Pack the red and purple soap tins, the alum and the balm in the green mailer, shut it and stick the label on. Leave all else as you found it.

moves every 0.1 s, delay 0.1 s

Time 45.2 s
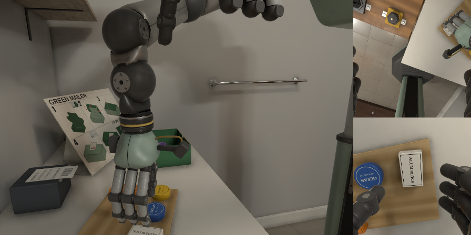C513 R480565346501600501476501403067t500457645i523542647m500542646r477542647e508459406 L505489314501600495451504587126t500576645i523426647m500426647r477426647e572393291

hold
hold
hold
R500511500t500503500i500497500m500496500r500497500
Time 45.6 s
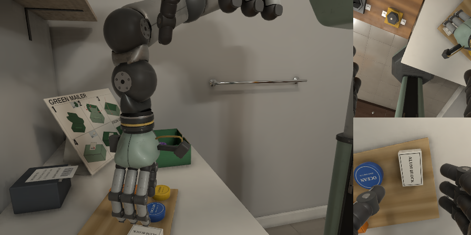C513 R480564346500600500476500403067t500457645i523542647m500542646r477542647e508459406 L505489314501600495451504587126t500576645i523426647m500426647r477426647e572393291

R500523500t500507500i500493500m500493500r500493500
R501528500t500510500i500490500m500490500r500490500
R500525500t500512500i500489500m500489500r500489500
R501522501500500500500t500512500i500488500m500488500r500488500
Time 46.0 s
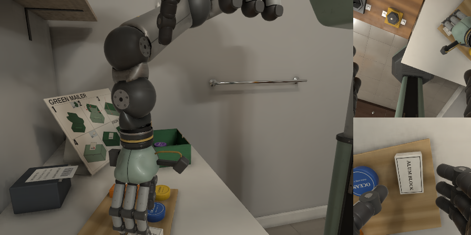C513 R480574346500600500476500403053t500463645i523534647m500534646r477534647e513465400 L505489314501600495451504587126t500576645i523426647m500426647r477426647e572393291

R501518501t500503500i500498500m500499500r500498500
R502516501t500508498i500495499m500496499r500495499
R502513500t500501500i500497500m500498500r500497500
R502507501t500503499i500498499m500499500r500498499
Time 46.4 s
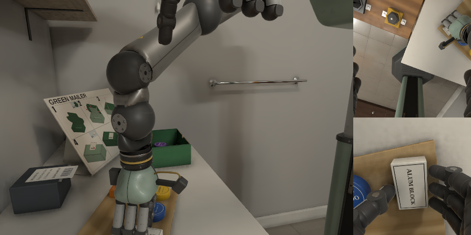C513 R479582346500600501476501403040t500470645i523528647m500528646r477528647e517469395 L505489314501600495451504587126t500576645i523426647m500426647r477426647e572393291

R502501501t500508498i500496499m500497500r500496499
Rt500516495i500494498m500494498r500494498
Rt500518494i500493498m500493498r500493498
Rt500517495i500492498m500492498r500492498
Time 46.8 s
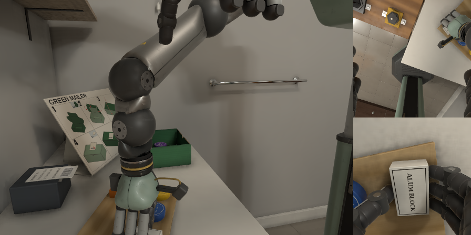C513 R479584346500600500476500403035t500473644i523526646m500526646r477526646e519470393 L505489314501600495451504587126t500576645i523426647m500426647r477426647e572393291

hold
Rr500492499
hold
R503496503
R502482503
R502464503
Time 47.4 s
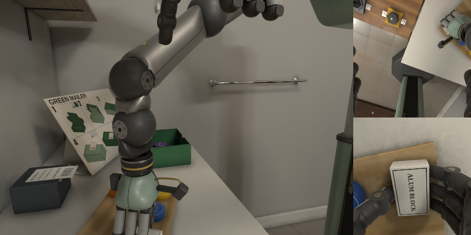C513 R479584346500600500476500403035t500473644i523526646m500526646r477526646e518470394 L505489314501600495451504587126t500576645i523426647m500426647r477426647e572393291

R503451511
R506449522500499500500e472472544
R509464538500497500500
R511482552500496499500
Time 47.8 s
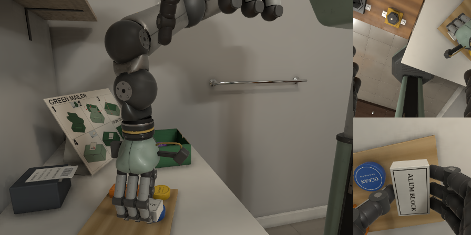C513 R481564352499600500477500403035t500473644i523526646m500526646r477526646e504458418 L505489314501600495451504587126t500576645i523426647m500426647r477426647e572393291

R511494558500496499500
R510496559500496500500
R512495558500496500500
R514493556500496499500e504489552
